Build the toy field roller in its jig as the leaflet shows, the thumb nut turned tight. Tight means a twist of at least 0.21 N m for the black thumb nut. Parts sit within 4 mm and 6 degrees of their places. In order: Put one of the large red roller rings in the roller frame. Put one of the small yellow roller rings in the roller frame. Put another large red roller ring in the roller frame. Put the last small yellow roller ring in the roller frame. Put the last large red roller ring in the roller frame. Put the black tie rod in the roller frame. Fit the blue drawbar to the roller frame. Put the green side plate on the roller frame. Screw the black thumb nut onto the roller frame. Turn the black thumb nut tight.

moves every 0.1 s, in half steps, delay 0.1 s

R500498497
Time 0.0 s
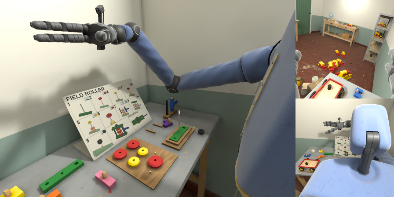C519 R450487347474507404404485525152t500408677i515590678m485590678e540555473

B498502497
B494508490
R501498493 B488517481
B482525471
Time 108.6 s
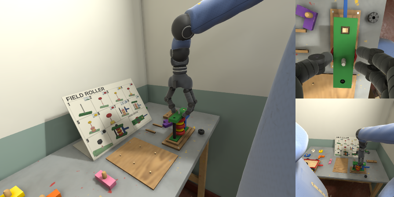C519 R533569401501600500578500438042t500466676i515530678m485530678e629441369

R528458502500462500500m500503500
R537474504500442500500
R540486504500428500500t500499500e520464472
R543496504500424500500i500501500e519466474
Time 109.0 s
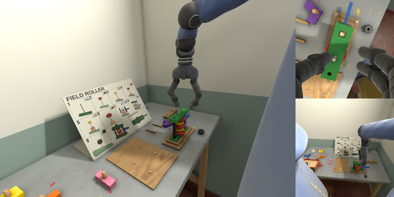C519 R539561402500600501595500468045t500465676i515533678m485533678e634433364

R545500504500424500500
R547502505500424500500
R548506503499424499500
R550510505499424499500
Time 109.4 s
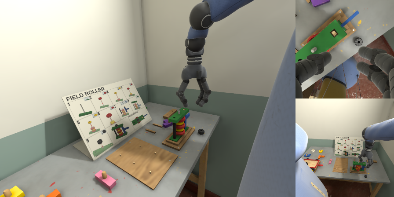C519 R550562403500600501597500525047t500464676i515534678m485534678e639426359

R547518505500426500500
R538532502500436500500e508494494
R530546503500450500500
R516568501500472500500
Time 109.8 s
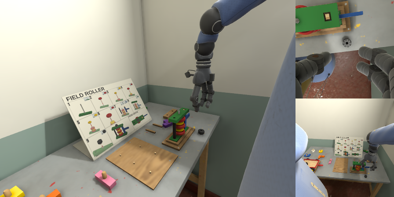C519 R559568404500600500572500569047t500464676i515534678m485534678e642422355

R506580500
R500574500
R499556499
R497528497
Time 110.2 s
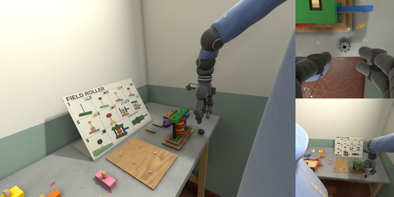C519 R561584404500600500566500575047t500464676i515534678m485534678e641430362

hold
R499498499
hold
R499502499t500503500i500496500m500497500
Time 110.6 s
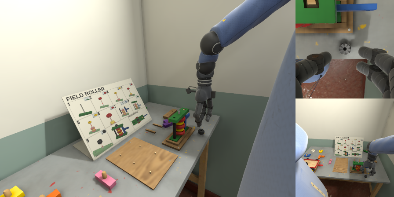C519 R561586404500600500567500575047t500464676i515534678m485534678e640432364

R499522499t500504500m500496500
R496544499i500496500e485530522
R496554499t500504500i500497500m500497500e484536523
R497550497t500501500i500499500m500499500
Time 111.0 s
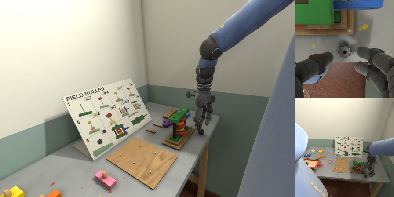C519 R561593404500600500567500575040t500468676i515530678m485530678e639436366

R497540497500500500500t500504499i500497499m500497499
R499528499t500500501i500501500m500500501
R499514499
Rt500498501i500501501m500501501
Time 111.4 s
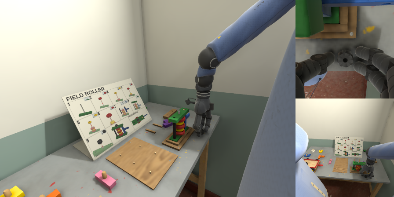C519 R561601404500600500567500575036t500470676i515528677m485529678e637442370

Rm500501500
hold
Rt500505500i500496500m500496500
Ri500495500m500495500
Rt500506500i500495500
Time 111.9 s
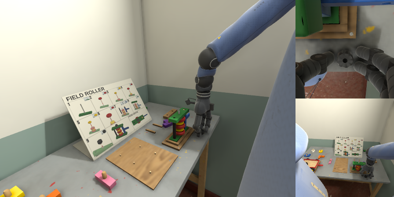C519 R561601404500600500567500575034t500471677i515528678m485528678e637442370

Rt500506500i500495500m500495500
Rt500506500i500495500m500495500
Rt500506500i500495500m500495500
R499500499t500506500i500495500m500495500
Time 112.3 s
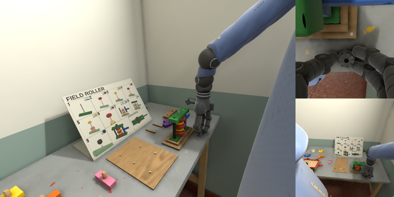C519 R560601404500600500567500575023t500477677i515522678m485522678e637442370

Rt500502499i500499499m500499499
Rt500506497i500496498m500496498
Rt500510496i500493497m500493497
R499496499t500513495i500491497m500490497
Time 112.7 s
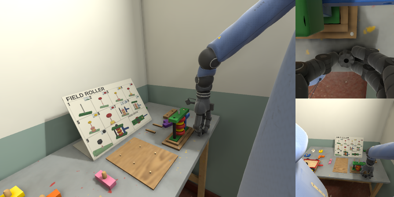C519 R560601404500600500567500575020t500478677i515521678m485521678e637442370

R499472499
R499444499
R499418499
R500402497t500511496
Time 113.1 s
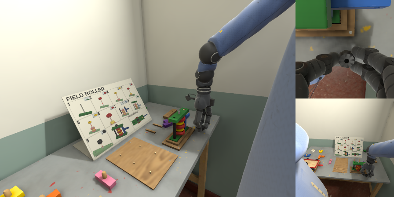C519 R561593404500600500567500575019t500480676i515521678m485521678e638438367

R499394499e509436454
R496396499e504440455
R484412496499496499500
R474434496499492499500
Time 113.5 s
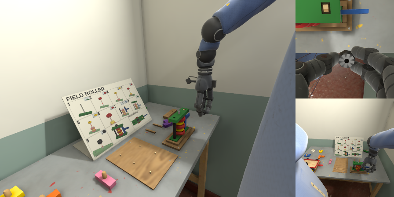C519 R560571404500600501566500575019t500480676i515521678m485521678e641424357

R462456495499480499500
R450472490500470500500
R441482487500466500500
R439484487500466500500
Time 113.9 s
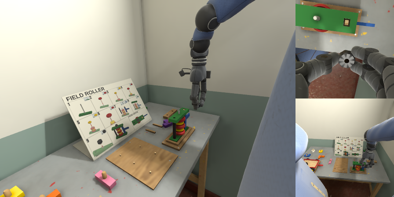C519 R551563402500600500553500585019t500480676i515521678m485521678e636418353

R439490487500468500500
R441494487500468500500
R450502490500474500500
R464506492499482501500
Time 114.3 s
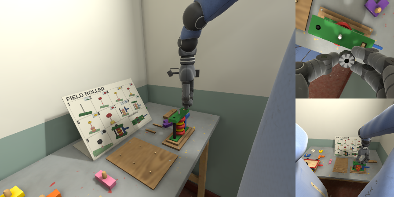C519 R539561400500600500531500595019t500480676i515521678m485521678e624417351

R481504494
R494500497500498500500
hold
hold
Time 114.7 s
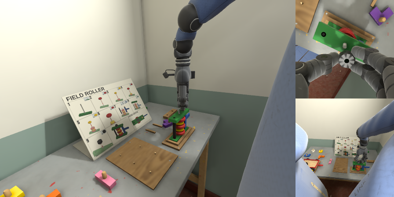C519 R535562399500600499525500597019t500480676i515521678m485521678e620417351

hold
hold
R487500496
R476500497
R476502497
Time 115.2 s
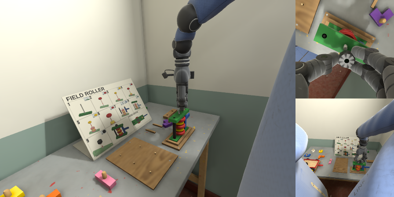C519 R534562399500600499525500597019t500480676i515521678m485521678e619418351

R483504498
R491506498
R499506499
R501506499
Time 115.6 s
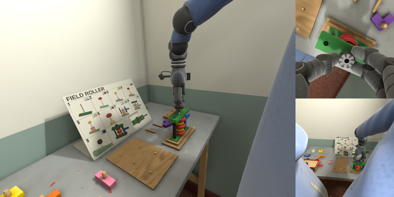C519 R531564399500600499525500597019t500480676i515521678m485521678e616419352

R500506497
R500506497
hold
hold
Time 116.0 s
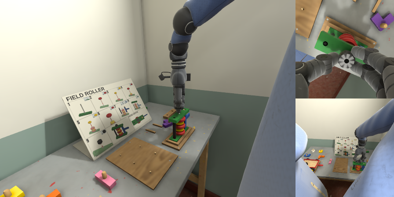C519 R531564399500600500525500597019t500480676i515521677m485521678e616419353

R500496497
R500488497
hold
R500492497
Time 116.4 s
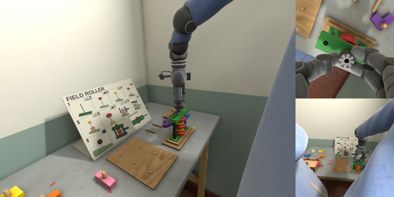C519 R531563399500600500525500597019t500480676i515521678m485521678e616419352

hold
hold
R501504499
R501510499
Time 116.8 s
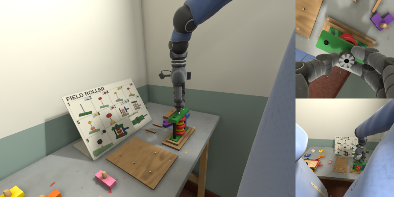C519 R531563399500600500525500597019t500480676i515521678m485521678e616419352

R501510499
R501506499
R500504497
hold
